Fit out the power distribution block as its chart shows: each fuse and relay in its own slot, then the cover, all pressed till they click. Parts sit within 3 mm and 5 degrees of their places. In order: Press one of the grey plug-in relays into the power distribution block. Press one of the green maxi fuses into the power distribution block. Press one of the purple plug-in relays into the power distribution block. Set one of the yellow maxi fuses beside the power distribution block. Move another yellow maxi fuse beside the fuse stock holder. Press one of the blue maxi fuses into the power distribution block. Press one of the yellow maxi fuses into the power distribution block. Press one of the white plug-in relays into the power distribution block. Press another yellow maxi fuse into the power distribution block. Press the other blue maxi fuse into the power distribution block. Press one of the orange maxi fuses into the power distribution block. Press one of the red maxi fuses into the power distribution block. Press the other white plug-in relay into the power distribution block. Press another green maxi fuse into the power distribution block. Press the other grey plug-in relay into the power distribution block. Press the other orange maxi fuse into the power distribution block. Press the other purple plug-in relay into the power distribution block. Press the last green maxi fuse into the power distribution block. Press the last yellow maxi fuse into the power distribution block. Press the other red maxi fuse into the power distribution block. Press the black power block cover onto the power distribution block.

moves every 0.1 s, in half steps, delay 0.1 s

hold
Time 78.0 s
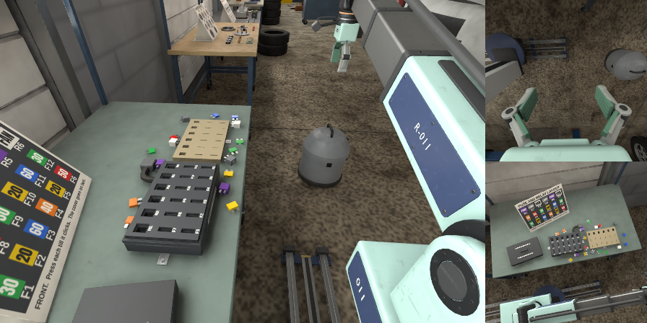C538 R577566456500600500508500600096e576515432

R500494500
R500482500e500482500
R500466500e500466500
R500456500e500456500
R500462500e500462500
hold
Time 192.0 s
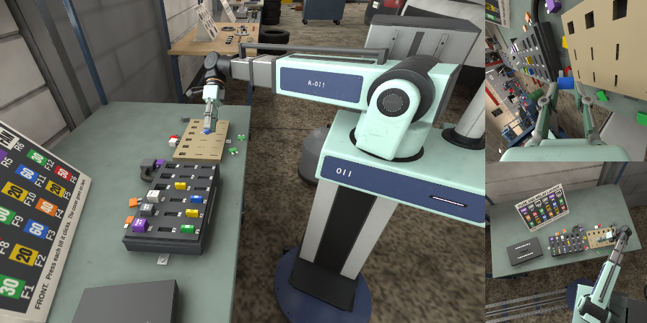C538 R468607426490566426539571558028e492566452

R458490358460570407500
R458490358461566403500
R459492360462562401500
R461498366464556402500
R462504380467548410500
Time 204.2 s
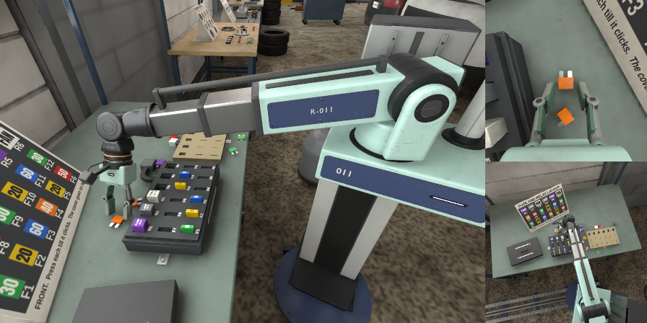C538 R415630356489591459403500525040e446574378

hold
hold
R500504500500500500490
R500504500500500500490
R500504500500500500490
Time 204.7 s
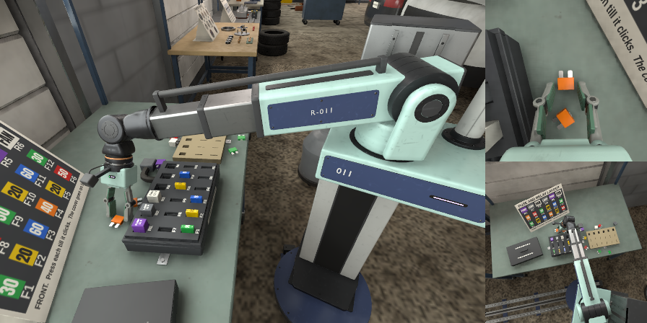C538 R415630356489591459403500525033e446574378

R498504501500500500493
hold
hold
R498506499500500500496
hold
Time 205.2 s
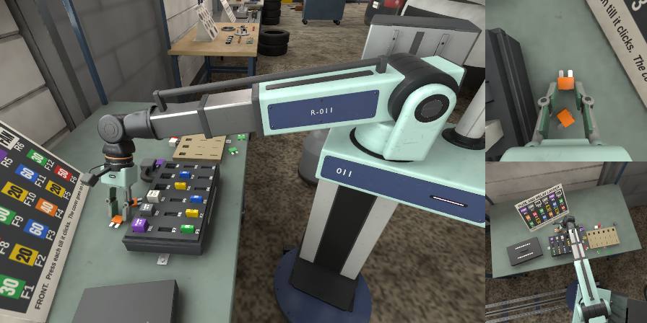C538 R415630356489590459403500525028e445574378

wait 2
R499482498500502500500
R503458497497508497500
R514420492489530484500
R530396488479554469500
R543398482470580452500
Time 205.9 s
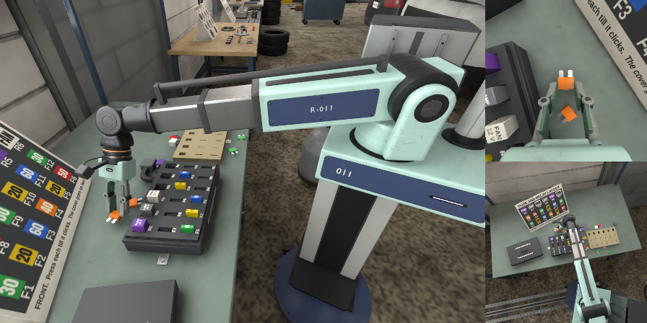C538 R417620355490589456408508538028e447566378

R552414477462598438500
R557436474459606428500
R559450473457608421500
R561462473458606414500
R560468471458604410500
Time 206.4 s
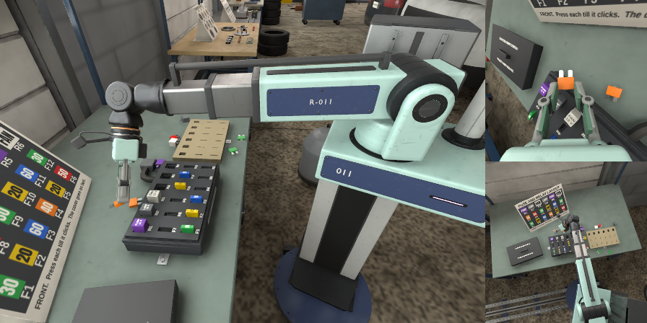C538 R428607350493579439468556576028e456560382

R560474471459600405500
R560478471458596402500
R561482473459592397500
R563486472458588393500
R562490470459584389500
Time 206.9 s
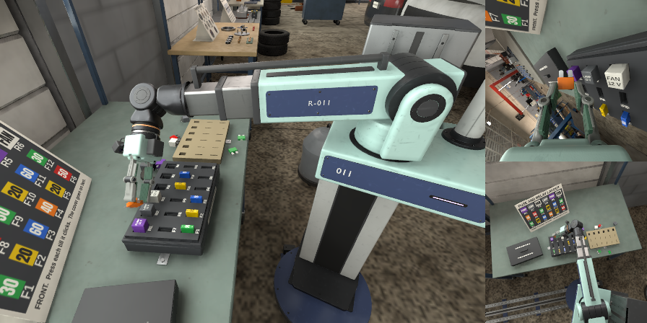C538 R440602344495562422560564548028e468564385

R562496470459578389500
R559508473462568392500
R551522475466558401500
R537538484475540426500
R522544490485524454500
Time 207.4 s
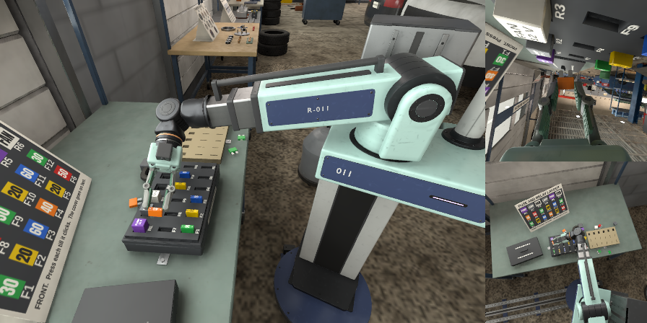C538 R451605339494545411599510498028e479574386

R509536495492512477500
hold
hold
hold
hold
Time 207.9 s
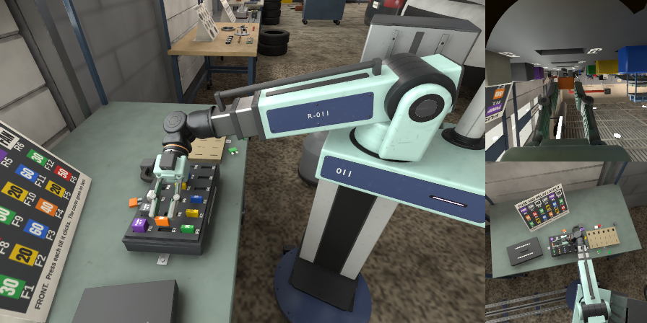C538 R453609338493542410600500493028e480579386

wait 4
R502504499502500499490
R502510501504500501500
R501518502
R501522502
R500526500
R500528500
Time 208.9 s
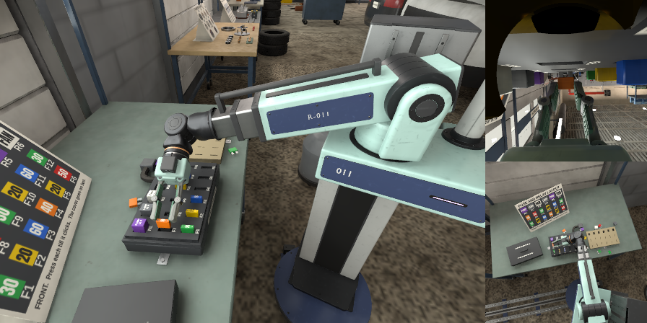C538 R453612338493544410600500493028e480580386

R499530498502500499500
R499532498506500498500
R499528498
R499530498
hold
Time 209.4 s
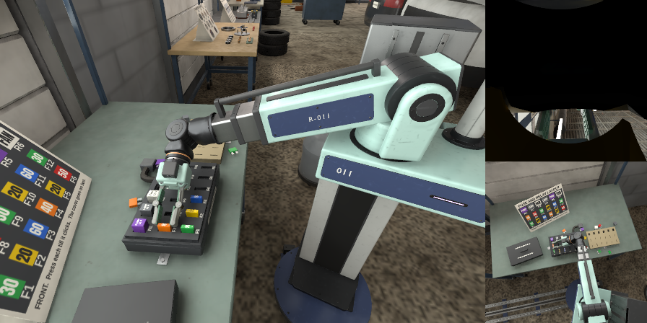C538 R453615338493543410600501492028e480583386

R499522498508498498500
hold
hold
hold
R499510498506500498500
R500500500502500499512
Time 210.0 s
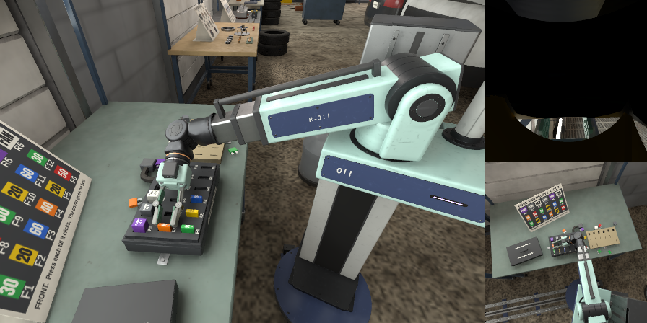C538 R453616339493543410600501493028e480584386

R500498500
hold
hold
R502494499
R501478502
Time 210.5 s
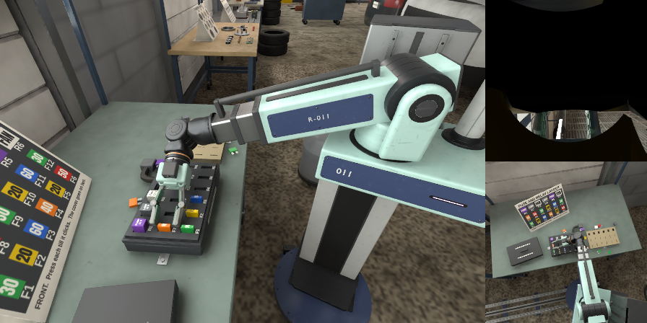C538 R453615338493544410600500493040e480583386

R498456507502498501500
R494432531510496506500
R487418560518492514500
R481428603531486521500
R475448636541482528506
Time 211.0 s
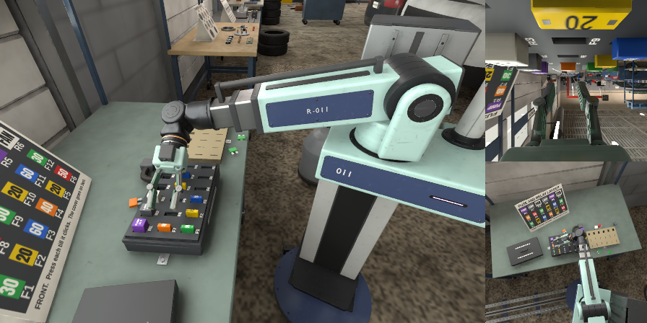C538 R451603347494551414600507497040e479569391

R471474657548478530500
R468490669550474530500
R467502673551472527500
R467510673552470523500
R467516673553470520500
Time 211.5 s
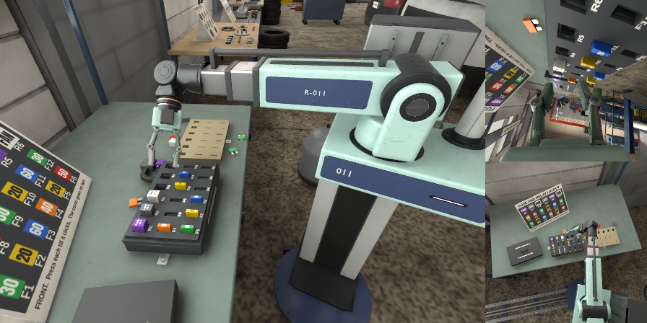C538 R445600380494576435595524519046e472556408

R467518673555468518500
R467522671554466514500
R467524671555466510500
R467528671554466506500
R467534671553466504500
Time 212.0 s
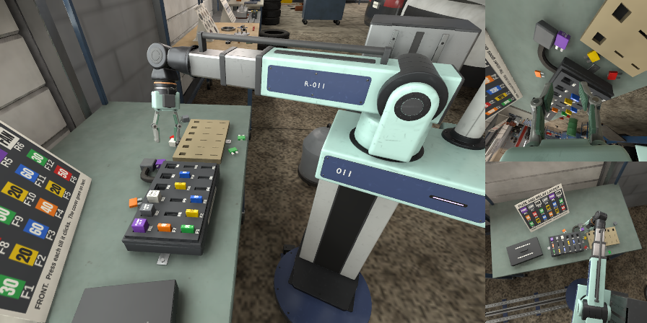C538 R438604414497594465585521548046e463551423

R468540669552466500500
R467548667551466496500
R470554654545468492500
R471560637541472491500
R478558601531480491500
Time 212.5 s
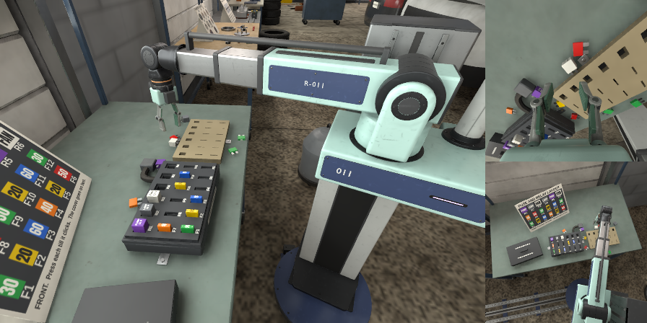C538 R432613446503600497572500570046e452555436

R485554566521486494500
R493536535
hold
R500508506
hold
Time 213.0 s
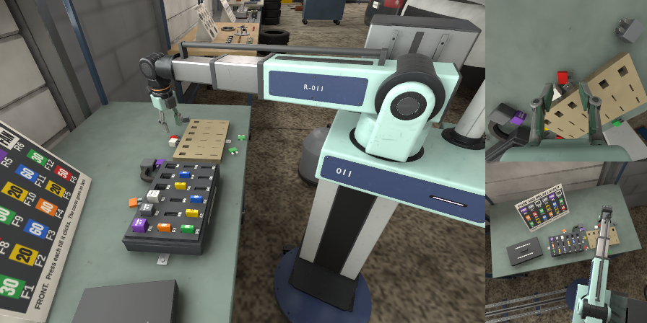C538 R430620454506600506567492573046e449561440

hold
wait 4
R501518502499504502500
R499536504
R500550506499504502500
R499550504
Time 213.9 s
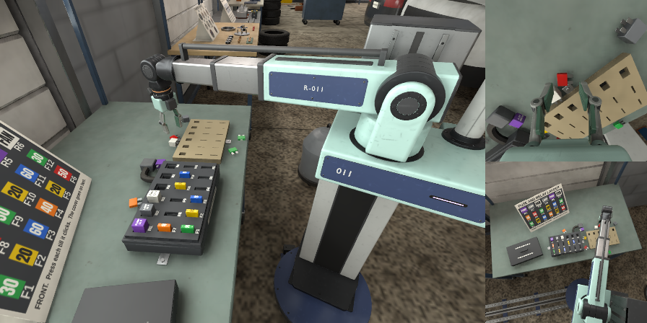C538 R430623455505600506568492573046e449565440

R501542502
R500532500
R500522500
R500514500
R500508500
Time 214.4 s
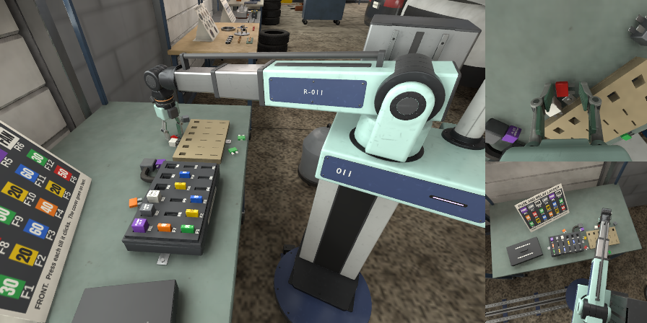C538 R430631455505600505569493572046e449571441

hold
R500502500500500500485
hold
hold
hold
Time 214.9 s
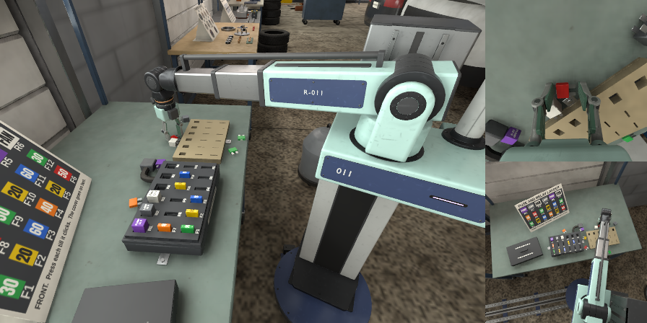C538 R430631455504600505569493572034e449571441

hold
hold
R500482500500500500496
R499458498
R499434490
R497428474498496501500
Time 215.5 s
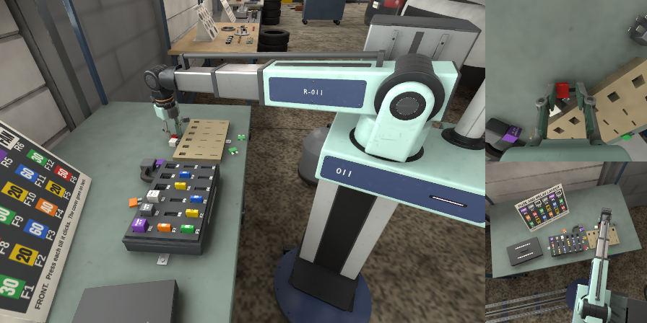C538 R430627455504600505569493572034e449566440

R490446441497490503500
R483474407495484505500
R477502386496480507500
R476524384496480507500
R482542405495482505500
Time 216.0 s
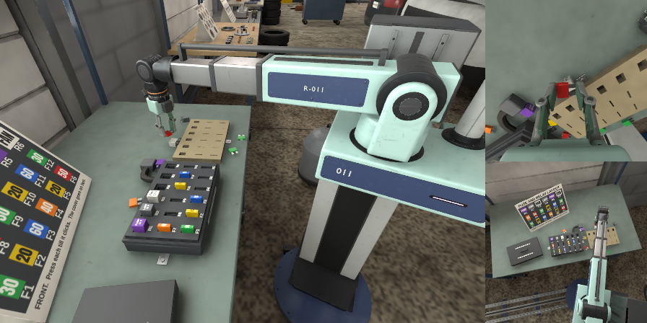C538 R427620440501600504563496578034e449562426

R487552431495488505500
R493552460497492503500
R497544480
R498528494
R499518498
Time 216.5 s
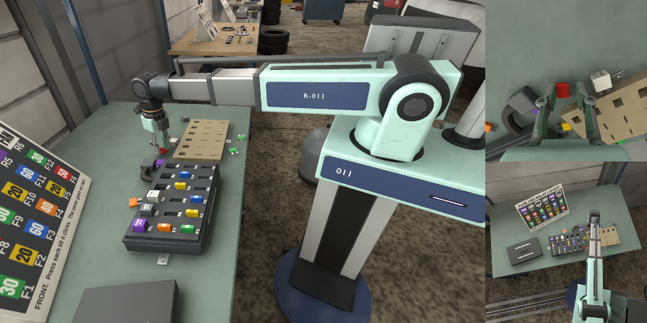C538 R425629429499600501557500582034e449570420

R500510500
hold
hold
R500502500500500500512
hold
hold
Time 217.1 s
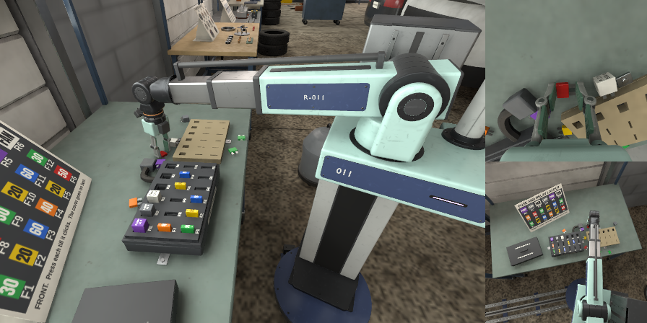C538 R425631429499600501557500582034e449571420

hold
R500496500500502500500
R500478500502508499500
R499458498503520497500
R498446494510550493500
